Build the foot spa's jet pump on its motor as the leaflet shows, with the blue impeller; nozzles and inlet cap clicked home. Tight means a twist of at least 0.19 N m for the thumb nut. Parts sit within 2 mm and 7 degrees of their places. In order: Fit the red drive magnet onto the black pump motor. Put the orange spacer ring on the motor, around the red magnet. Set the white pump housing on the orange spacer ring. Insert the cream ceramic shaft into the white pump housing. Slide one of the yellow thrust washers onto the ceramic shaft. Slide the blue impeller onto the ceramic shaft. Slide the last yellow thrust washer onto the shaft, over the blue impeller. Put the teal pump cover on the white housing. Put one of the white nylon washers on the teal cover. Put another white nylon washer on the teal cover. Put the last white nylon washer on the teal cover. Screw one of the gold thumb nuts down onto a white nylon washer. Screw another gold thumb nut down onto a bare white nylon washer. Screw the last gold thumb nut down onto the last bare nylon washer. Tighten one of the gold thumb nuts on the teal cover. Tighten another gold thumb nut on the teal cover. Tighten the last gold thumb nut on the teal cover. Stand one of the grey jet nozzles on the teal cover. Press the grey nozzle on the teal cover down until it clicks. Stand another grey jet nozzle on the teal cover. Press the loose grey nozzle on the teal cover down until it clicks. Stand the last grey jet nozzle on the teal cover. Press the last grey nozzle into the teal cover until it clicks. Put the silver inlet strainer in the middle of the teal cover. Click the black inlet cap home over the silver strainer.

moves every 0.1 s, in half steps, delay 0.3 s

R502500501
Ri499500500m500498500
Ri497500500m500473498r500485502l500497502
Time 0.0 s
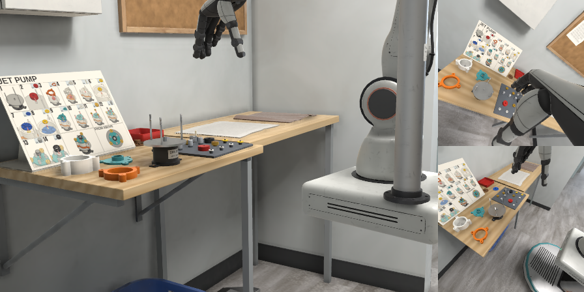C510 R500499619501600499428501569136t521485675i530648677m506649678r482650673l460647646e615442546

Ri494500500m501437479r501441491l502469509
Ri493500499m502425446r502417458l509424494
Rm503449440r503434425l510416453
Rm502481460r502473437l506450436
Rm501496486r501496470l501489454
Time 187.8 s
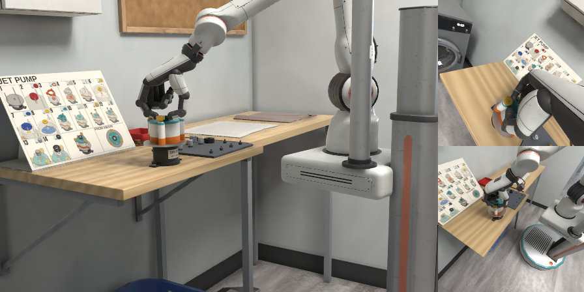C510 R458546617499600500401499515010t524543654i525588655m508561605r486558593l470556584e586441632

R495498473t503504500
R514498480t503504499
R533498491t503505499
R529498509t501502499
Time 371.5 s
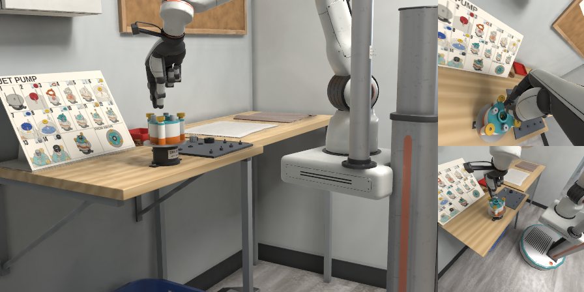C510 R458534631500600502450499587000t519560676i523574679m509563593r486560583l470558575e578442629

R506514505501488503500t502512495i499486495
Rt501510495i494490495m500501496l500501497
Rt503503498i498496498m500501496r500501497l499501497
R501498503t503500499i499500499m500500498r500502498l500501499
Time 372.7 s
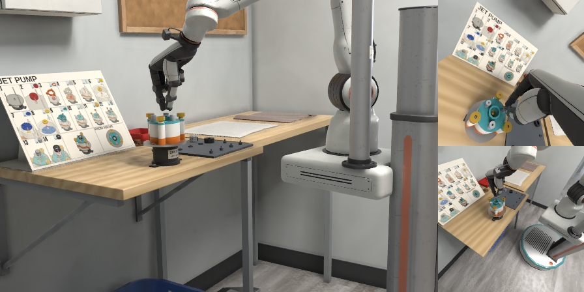C510 R460537635497600503429496570000t518558675i525574678m509562595r486559584l469557577e585441631

R501504498r499500500
R501504498t504514496i502486495r499500501
R503508499t506527490i505473488m500500499r500500499l500500499
R503508499t507534485i506466483m500500497r500501497l500501497
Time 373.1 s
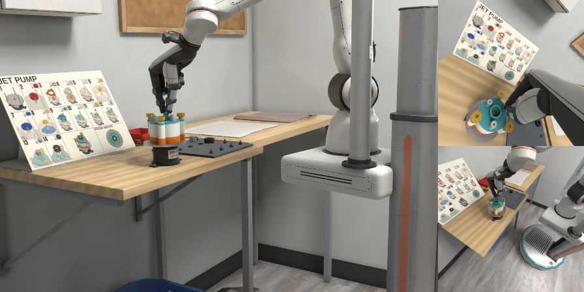C510 R460538635497600503429496570000t518558675i525574678m509562596r486559586l470557578e585441631

R504510502i508467483m500500496r500501496
Rt509533486i508465483m500500496r500501496l501501497
Rm500501496r500501497l500501498
Ri507464483r500502498l500501498
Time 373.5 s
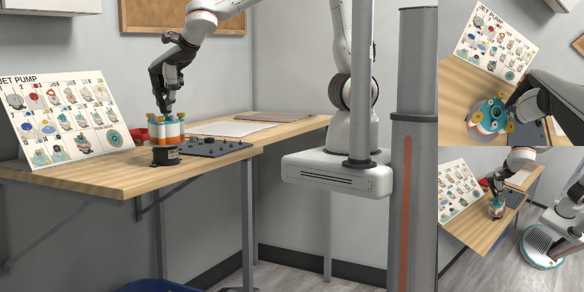C510 R460539635497600503429495570000t516561674i524573678m510563594r486559584l469558576e585441631

Rr499502498
Rt509533486i506467483
Rt508523492i504477490r499500500
R505506503t508522492i504478490m500500501r500499501l501500501
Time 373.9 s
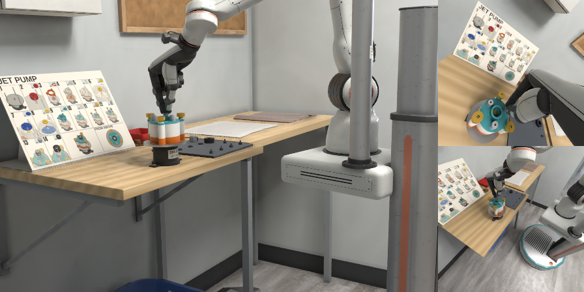C510 R460539635497600503429495570000t516561675i524572678m510563590r486561580l469559573e585441631

R505482509t507511496i502488494m500499505r500498503l501498503
R506462520500502500500t506490501i500509500m499499508r501496505l501498504
R512474554499506502500t506479501i498521501m499499511r500498506l501498506
R519508586500510500500t504477502i497521501m499500509r500499510
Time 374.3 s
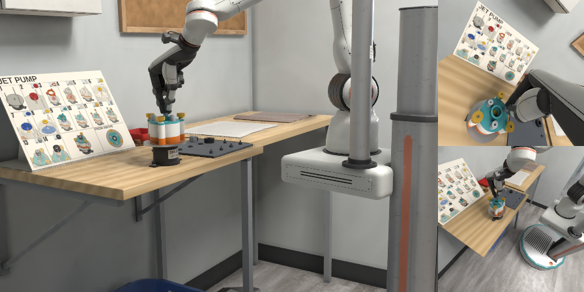C510 R460538635497600503429496570000t516561675i523573678m510563590r485560581l469559573e585441631

R523532601500510500500t500484501i498515500m500501505
R524540604500510500500m500500503r500500505l500500502
R524540604500512500500r500500502l500500502
R524540604500512500500l500500502
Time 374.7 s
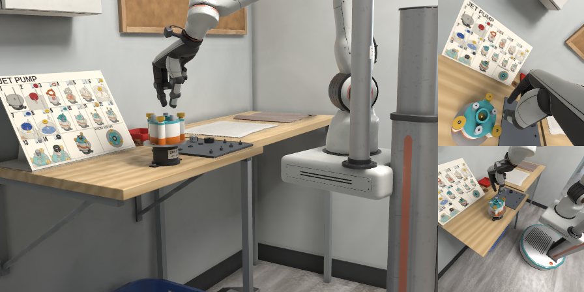C510 R463537649497600503432496574017t521540677i522593679m509562603r486557591l469556580e589440633

R525540602502512501500l501500502
R524538604503512499500l501500502
R524538604503512499500
R523540601502512501500l500499502
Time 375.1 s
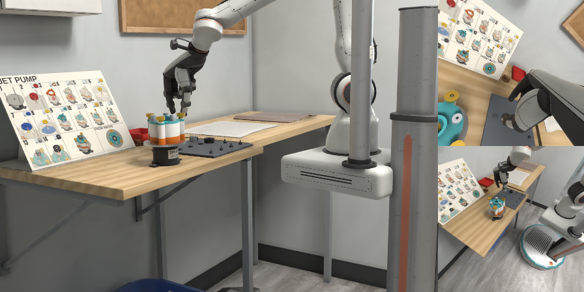C510 R468546671498600501439498579023t521535677i522597678m509562605r486557594l469556582e587440635

R524542600502512501500
R522544594504510502500
R515544562504506502500l501500500
R509544528
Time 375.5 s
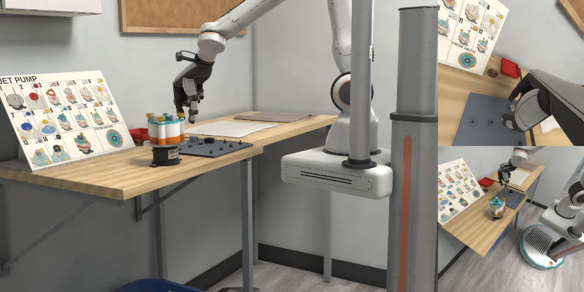C510 R473555693499600501446499584023t521535677i522597678m509562605r486557594l469555584e581442639

R505528509504502500500
R502508501
hold
hold
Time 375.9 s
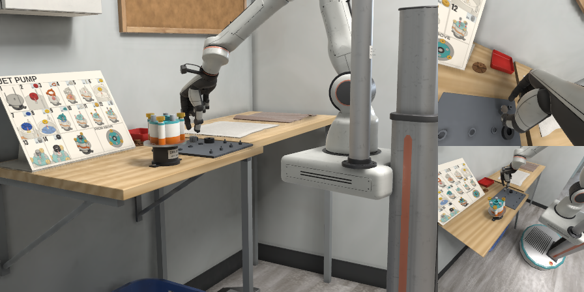C510 R475565705499600501449498586023t521535677i522597678m509562605r486557594l470555585e575443643

R502512501
R502524501
R503526499
R503520499
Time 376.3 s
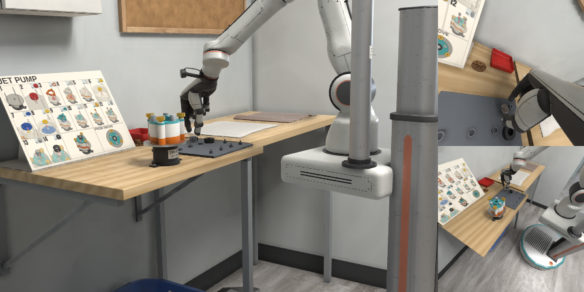C510 R475565705499600503449497586023t521535677i522597678m509562605r486557594l470555585e575443643

hold
hold
R503498499
hold
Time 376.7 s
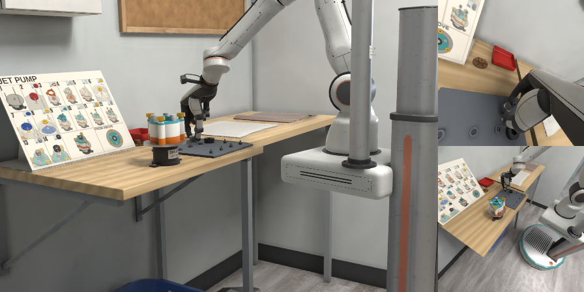C510 R475570705499600503449497586023t521535677i522597678m509562605r486557594l470555585e572444644

Rt500504500i499497500
Rt500506500i499495500
Rt500506500i500495500
Rt500505500i500494500
